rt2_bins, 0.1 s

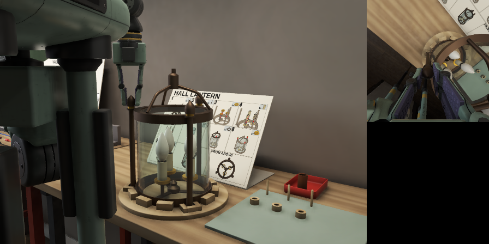R 498 -96 271, 0 0 -100, 18 -98 0, 22. Base. Camera -378 -348 367, 98 12 -18, 12 -99 0

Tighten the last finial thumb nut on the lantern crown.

0 128 128 128 128 128 88 228 128 128 128
